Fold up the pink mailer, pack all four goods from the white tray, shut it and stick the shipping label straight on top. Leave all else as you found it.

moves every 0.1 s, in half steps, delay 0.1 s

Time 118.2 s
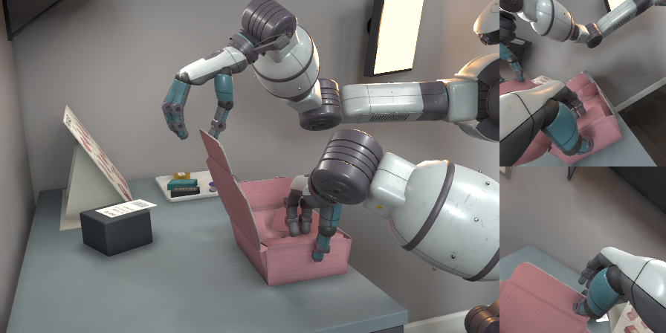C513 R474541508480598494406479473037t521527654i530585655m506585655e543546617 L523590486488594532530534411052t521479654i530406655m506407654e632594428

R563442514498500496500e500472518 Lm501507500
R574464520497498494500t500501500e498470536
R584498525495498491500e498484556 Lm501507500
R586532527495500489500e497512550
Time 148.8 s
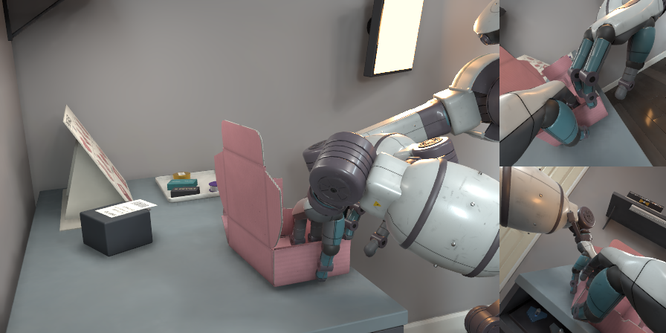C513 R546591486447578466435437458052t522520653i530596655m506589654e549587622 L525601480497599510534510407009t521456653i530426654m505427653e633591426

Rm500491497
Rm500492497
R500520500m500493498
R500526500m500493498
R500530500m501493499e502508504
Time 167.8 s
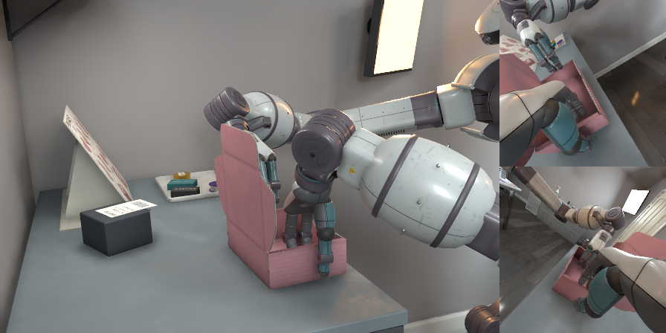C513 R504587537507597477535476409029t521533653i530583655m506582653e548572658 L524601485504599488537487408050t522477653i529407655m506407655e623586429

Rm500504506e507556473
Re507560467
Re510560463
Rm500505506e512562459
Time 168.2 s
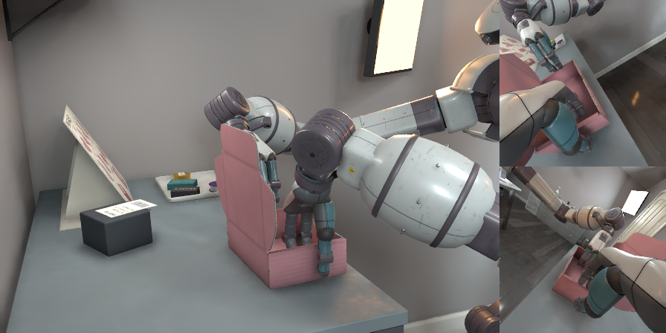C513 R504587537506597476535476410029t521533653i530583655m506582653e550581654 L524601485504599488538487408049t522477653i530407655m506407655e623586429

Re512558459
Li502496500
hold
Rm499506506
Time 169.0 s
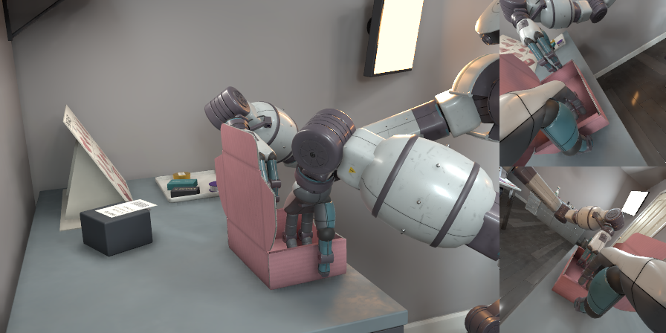C513 R504586537506597476535476410030t521533653i530583655m505583655e552591647 L524601486504599488537487408050t522477653i531406655m506407655e623586429

R496522500508500497500t500496500i500503500m500511505 L495502489498502498500
R496484504504500498500t500492500i500507500m500516505 L496480479498504498500
R503458528502500500500t500490500i499510500m501519503 L496454479i499501500
R511440565500500502500t500489500i499511500m501512498 L501432488i499502500
R512448598500504502500t500489500i500511500m500506496 L507428493502500502500i499503500e490466495
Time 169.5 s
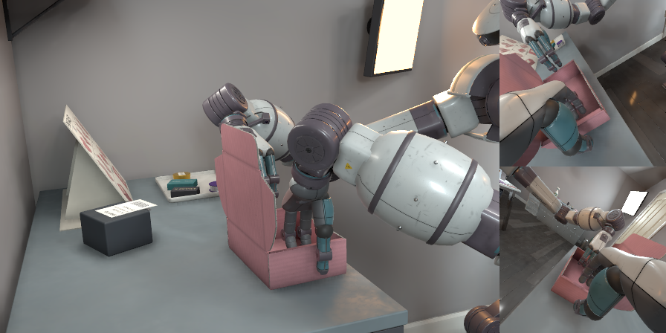C513 R503583539507597477535476409047t521527653i530590655m506597659e551589648 L523597482505599488536487408051t522477653i531404655m506407655e622584429

R505468609500508500500t500488500i500511500m500504496e517490584 L507434493508500503500
R485488607502518496500t500489500i500511500m500505498 L508460485517500506500
R464500601505530494500i500507500m500504499 L510486477527500509500
R450506597507540495500 L513506471533500511500
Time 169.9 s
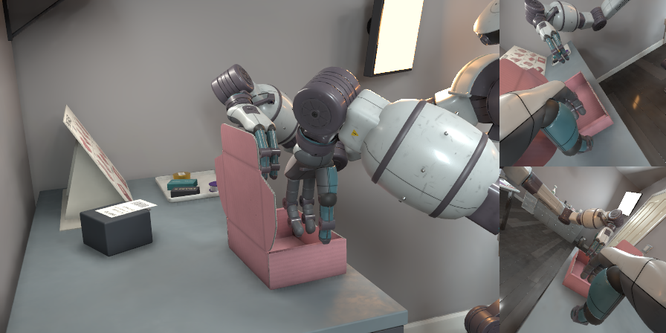C513 R504574561504597476528476407071t521513653i530603655m506605655e555587665 L524583481502600494536493407049t522477653i530407655m506407655e622579427

R448504597507542495500 L513510473535500514500
R446504599507544495500 L515514475537500514500
R446508599506544497500e531486570 L515514475537500514500
R446508599504544496500e531484568 L513522475535500514500
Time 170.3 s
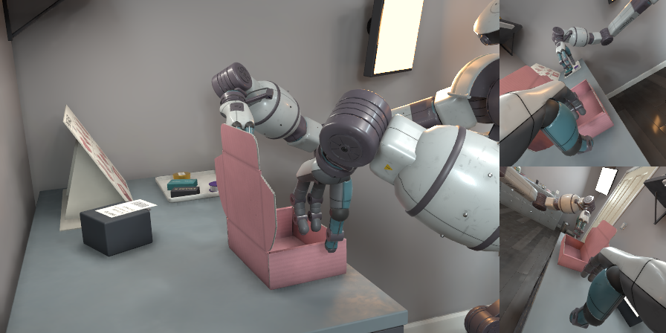C513 R493575582501598480498480402077t521510653i530607655m506607655e561586681 L527584476492598519535520409049t522477653i530407655m506407655e634587424

R446506597504542496500e530484559 L512528477533502511500
R446506597506542497500 L508538485523502506500
R444506597506544497500 L503542492510500503500
R444508599506544497500 L500534500
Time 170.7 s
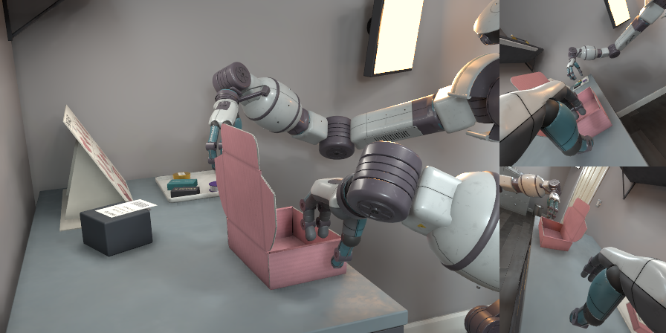C513 R481577603499599483466484407077t521510653i530607655m506607655e567582693 L529589472485590540532543416049t522477653i530407655m506407655e643595423

R444508599506544497500
R444508597506544497500 Lm500501500
R442508595506544497500
R442508595508544499500e511478525 Li501502500m500502500
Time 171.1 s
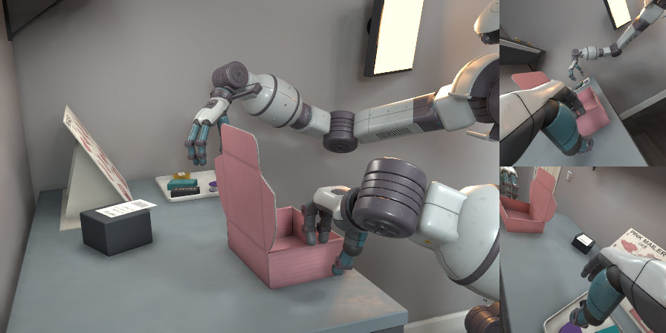C513 R469578624498599488437489423077t521510653i530607655m506607655e571579701 L529591472483589543532546417051t522477653i529405655m506406655e645597423

R444508595508542499500e508476521 Li501503500
R444508597506544497500e507480515
R442510595506544497500e499482506 Li501504500
R442520593508546497500e498486502 Lm500503500
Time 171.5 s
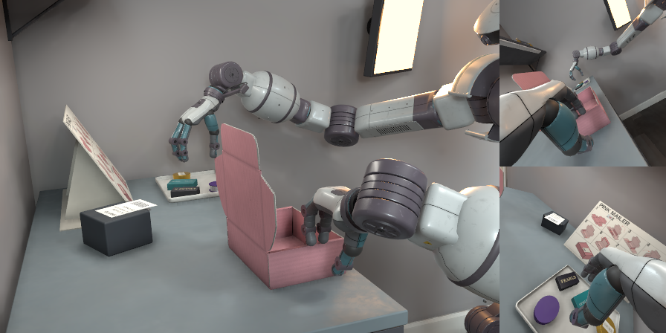C513 R457579645497600493416494446077t521510653i530607655m506607655e573575705 L529591472483589543532546417051t522477653i530405655m506406654e645598423

R444532591508548497500e494490497
R450540579508546497500e496496496
R457544566508540497500 Li500504500
R472534541506526499500
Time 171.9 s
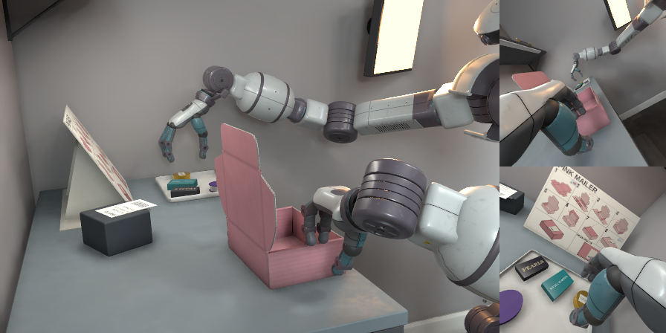C513 R447583663499600497403498474077t521510653i530607655m506607655e572572705 L529591472483589543532546417050t522477653i530406655m506406654e645598423

Li500505500
Lm501503500
R498502496502500500500 Li501505500
R498504498
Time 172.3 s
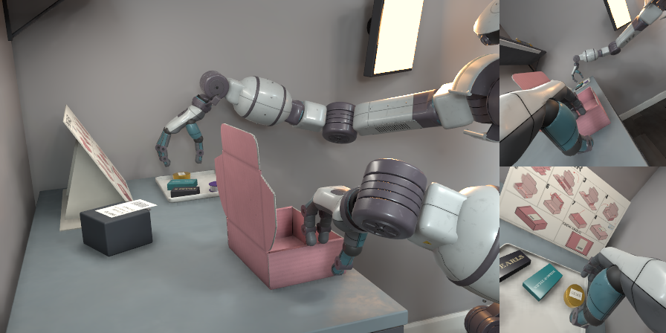C513 R443588671500600500401500490077t521510653i530607655m506607655e571573704 L529591472483589543532546417050t522477653i530406655m506406655e645598423

R494516499
R488532501
R488542499 Lm500503499
R492544499
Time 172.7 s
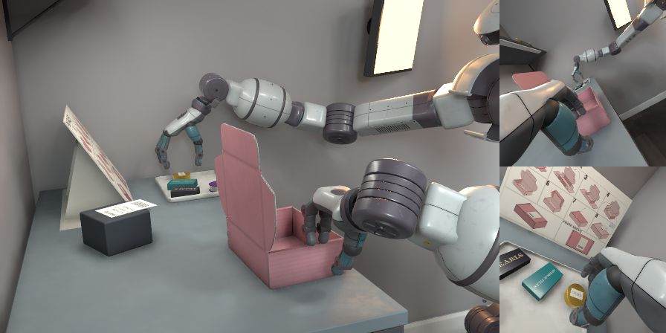C513 R442591671500600500401500490077t521509653i530607655m506607655e571574703 L529590472483589543532546417050t522477653i530406655m506407655e645598423

R496540500 L500520504m499503499
R496536500 Li500506500
R498524500 Lm499500500
R498510500 Li500506499m500498501
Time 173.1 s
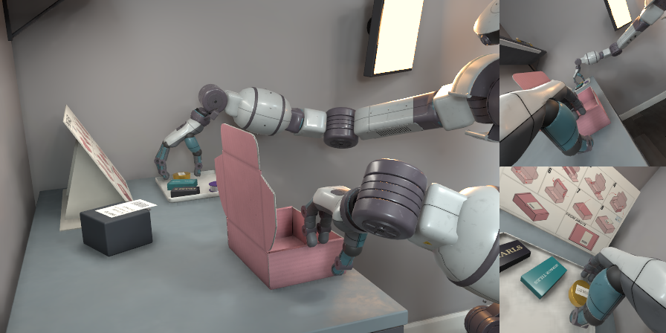C513 R441600671500600500401500490077t521509653i530607655m506607655e572577703 L529591472483589543532546417049t522477653i530406655m506409654e645598423

Li500507499
hold
Rt500502500m500499500
Rt500505500i500497500m500496500 Li501507499m500499500
Rt500506500i500496500m500495500
Ri500496500m500495500 Li501508499m500498500
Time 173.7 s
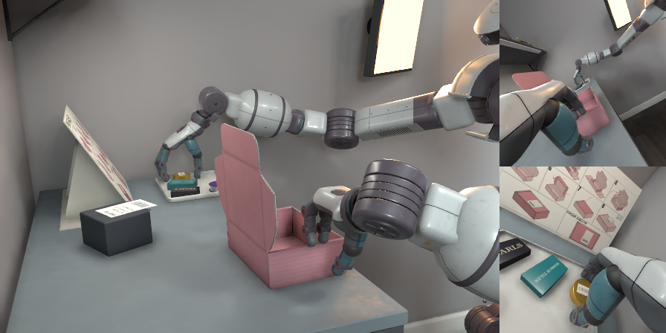C513 R441601671500600500401500490075t521511653i530606655m506606655e572578703 L529591472483589543532546417050t522477653i529406655m506408654e645598423

Rt500504500i500495500m500495500
Rt500504500i500495500m500495500
Ri500495500m500495500
Rt500503500i500495500m500495500
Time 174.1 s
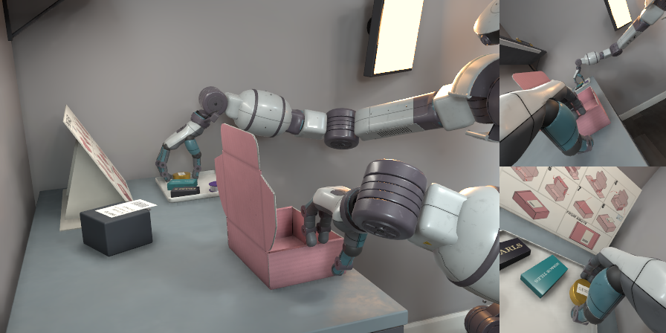C513 R441601671500600500401500490063t521517653i530601655m506599655e572578703 L529591472483589543532546417050t522477653i530406654m506408654e645598423

Rt500503500i500495500m500495500 Li501509500m500498501
Rt500504500i500495500m500495500
Rt500504500i500495500m500495500
Rt500504500i500494500m500495500
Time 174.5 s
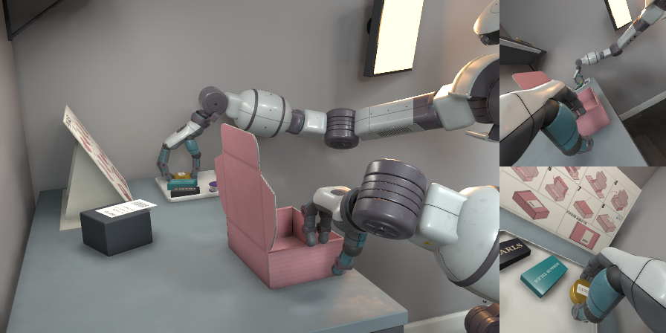C513 R441600671500600500401500490054t521520653i530596655m506593655e572578703 L529591472483589543532546417050t522477653i530406655m506407654e645598423

Rt500499500i500494500m500499500
Rt500501500i500499500 Li500510499
Rt500506499i500497499m500498499
Rt501512499i500495499m500497499 Lm500498500
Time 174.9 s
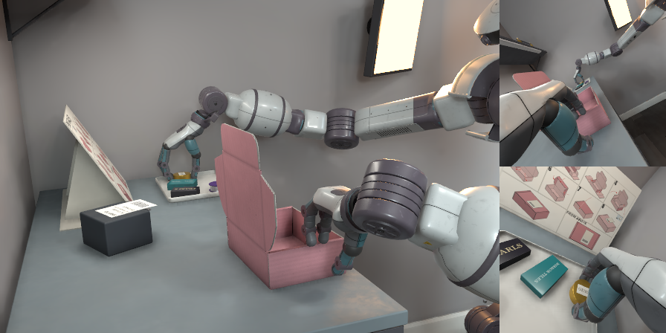C513 R441600671500600500401500490051t521520653i530592655m506591655e572578703 L529591472483589543532546417050t522477653i530406655m506407654e645598423

Rt501513498i500493499m500496499
R498488500 Li501510498
R498466500t501512498i500491499m500495499
R498444498m500494499 Lm500500501
R498432498e488466497 Lm500500501
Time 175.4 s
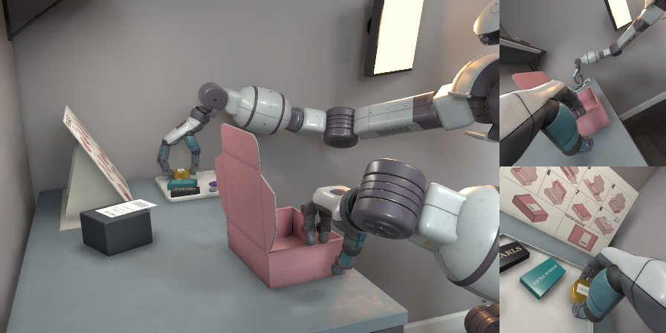C513 R441596671500600500401500490048t522523653i530592655m506591654e572577703 L529591472483589543532546417050t522477653i530407654m506406654e645598423

R498450498
R498478500
hold
hold
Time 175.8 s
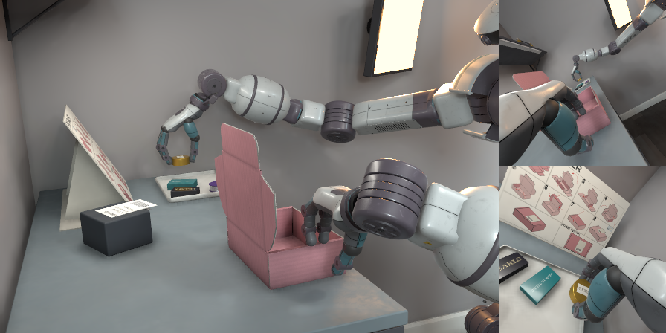C513 R441587671500600500401500490048t522522653i530592655m506590655e570572702 L529590472483589543532546417050t522477653i530407654m506407654e645598423

hold
R515484471500498502500
R532468441500496504500 Li500510499
R546462422500494504500
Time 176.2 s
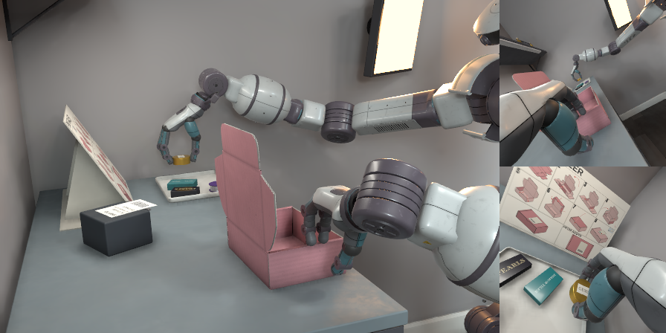C513 R442586669500600500401500489048t522522653i530592655m506590655e570572703 L529590472483589543532546417049t522477653i530407654m506407654e645598423

R551466413500492504500
R554478407498492502500e509504509
R554490405498494502500
R556494405498494502500 Lm500499500
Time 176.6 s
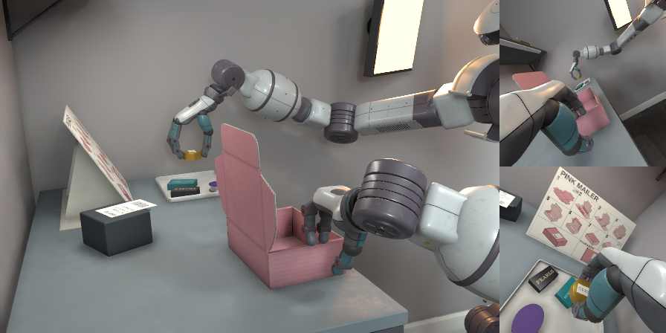C513 R454579649496600499401496484048t522522653i530592655m506590655e573573705 L529590472483589543532546417049t522477653i530407655m506407654e645598423

R556496403498494502500
R556496403498494502500
R556498405498492502500 Li500510499
R556496405498492502500e491508487 Lm500499501
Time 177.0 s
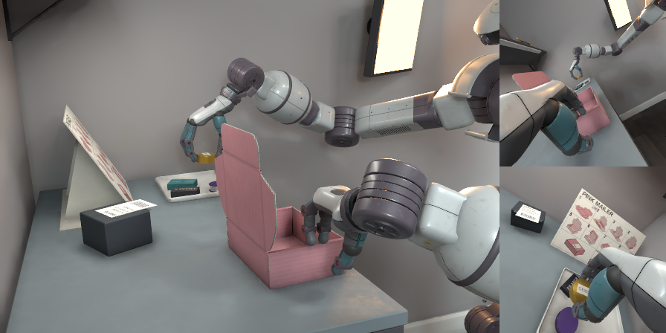C513 R467578629493600498402493480048t522522653i530592655m506590655e573576704 L529590472483589543532546417050t522477653i530407655m506407654e645598423

R556496405498494502500e488506483
R556496405500494502500e484508476
R554496405500494504500e481510470 Li501510499
R554496403498494502500e479510468
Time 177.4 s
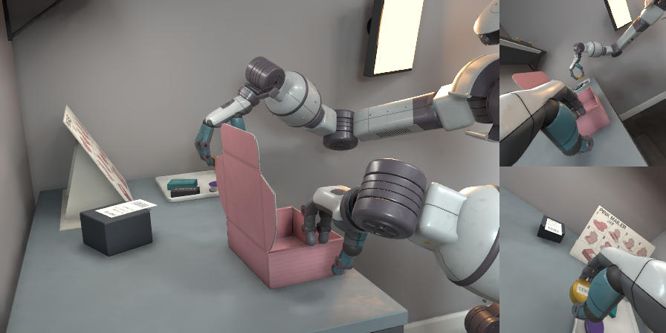C513 R478577611490600497403490476048t522522653i530592655m506590655e570578701 L529590472483589543532546417050t522477653i530407655m506407655e645598423

R554498405498494502500
R556498405500494502500
R556496405500494502500
R556496405498492502500
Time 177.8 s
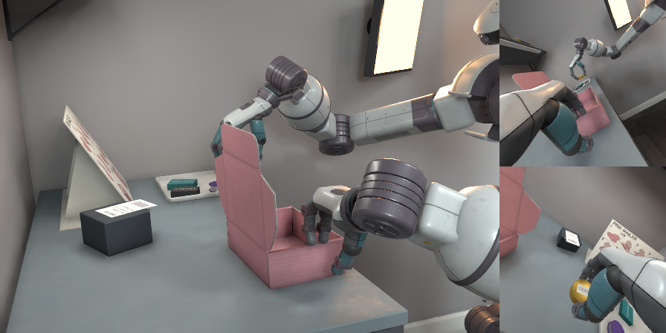C513 R492576589487599496405487472048t522522653i530592655m506590655e565581692 L529590472483589543532546417050t522477653i530407655m506407655e645598423

R556498405498492504500e471504445 Lm499499500
R556498405500494504500e470502443
R554496405500494502500e469502434
R548496402498494502500e469502426
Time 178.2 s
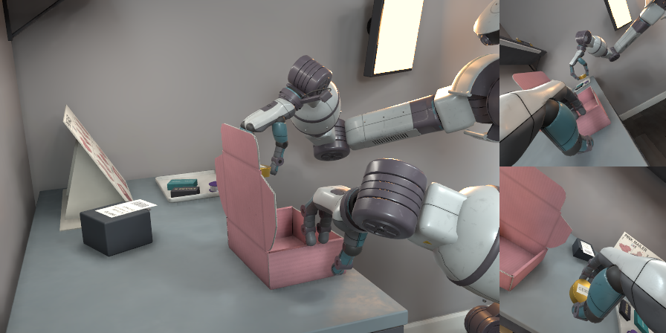C513 R504575569485599495407484467048t522522653i530592655m506590655e559582681 L529590472483589543532546417050t522477653i530407655m505407654e645598423

R541498398e468500418
R529500394500498500500 Lm500499500
R517502391
R511504391t500512499 Lm501499500
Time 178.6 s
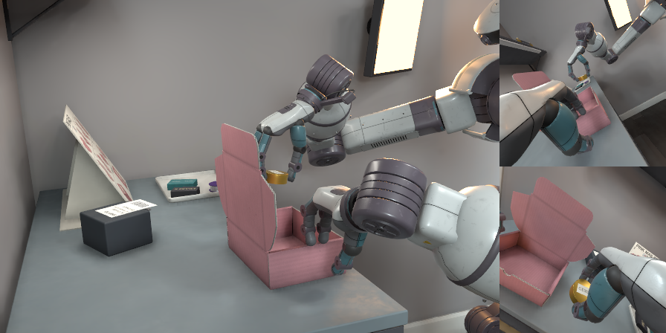C513 R512574550484599494408483465048t522522653i530592655m506590655e552582663 L529590472483589543532546417050t522477653i530407655m505407654e645598423

R507508390500498498500e478490401
R497520395503498494500e484490406
R486536400503500490500e491498409
R477556411503500486500
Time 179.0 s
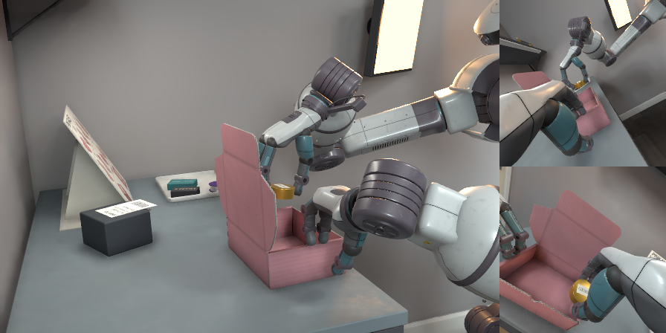C513 R513577524488599496408487464048t521522654i530591655m506590655e547580641 L529590472483589543532546417050t522477653i530407655m506406654e645598423

R473572427506500484500 Li500510498
R476586455505500486500
R482590482503500490500 Lm500500501
R490578497501500494500e511534509
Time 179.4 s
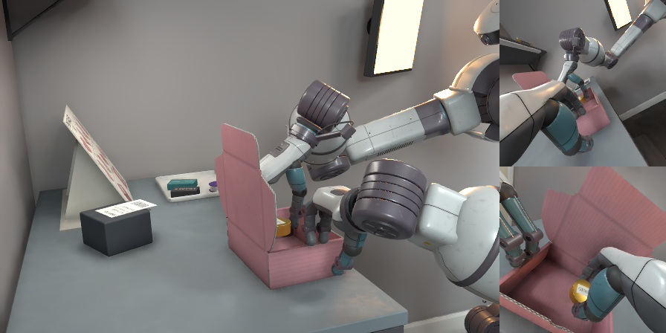C513 R509592511498600500407498464048t521522654i530591655m506590655e548584626 L529591472483589543532546417050t522477653i530407654m506406654e645598423

R494554501
R496528502
R496514500
hold
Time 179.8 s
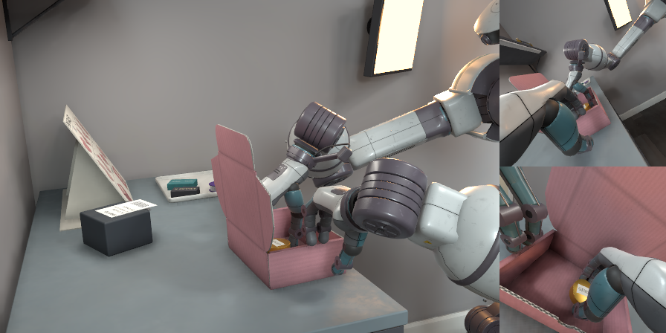C513 R509601511499600500407499464048t521522654i530591655m506589655e550589627 L529590472483589543532546417049t522477653i530407654m506407654e645598423

Li501510499
Rt500510499i500495499m501497499
R496506500t500503500i500498500m500499500 Lm499498501
R496502500t500499500i500501500m500501500
hold
Rt500499500i500501500m500501500
Ri500501500m500502500
R496496500t500497500i500503500m500504500 Li501510499
R500466500500500502500t500494500i500506500m500511500
R504432504497500506500t500491500i500509500m500515499
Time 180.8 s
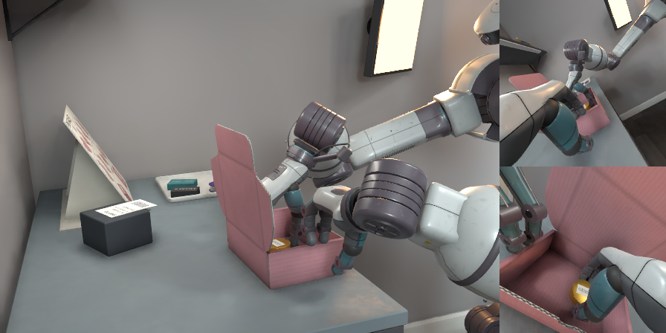C513 R509601511500600500407500464053t521519654i530594655m506591655e550589627 L529590472483589543532546417049t522477653i530407654m506407655e645598423

R510410517497500510500t501494500i500508500m500516499e487460513 Li500510499
R515412534497500512500t501498500e487460529
R520424558495500514500m500501500e492474556
R522444581495500514500m500496501 Lm500499500
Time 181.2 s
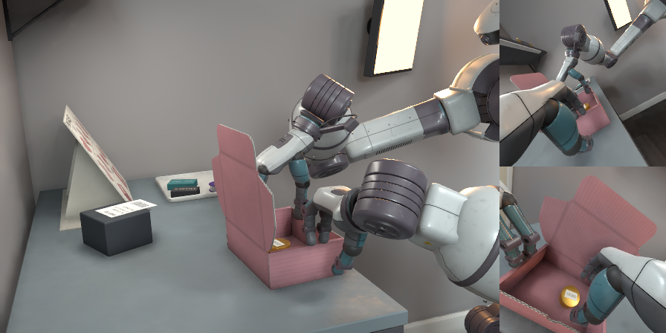C513 R511584515492600497407492464073t521512654i530603655m506608654e547582630 L529590472483589543532546417050t522477653i530407655m505407655e645598423

R512464598495500512500 Li500511499
R502482603497500506500m500497500 Lm501499500
R491494606500500502500e520504601
R483502607e524500603
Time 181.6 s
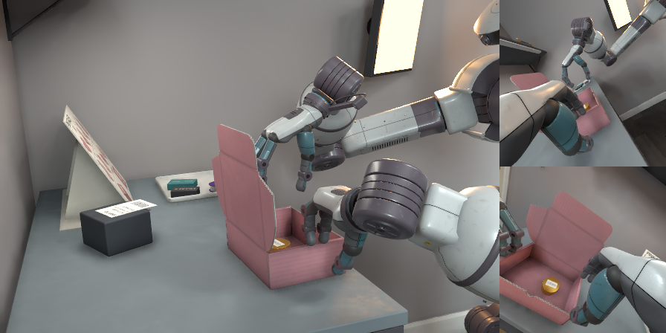C513 R514574534483598493408482465071t522512654i530603655m506604655e549582648 L529590472483589543532546417050t522477653i530407655m505407654e645598423

R475504606502496498500
R467506603502490496500
R456506598502484496500
R444506593504478496500
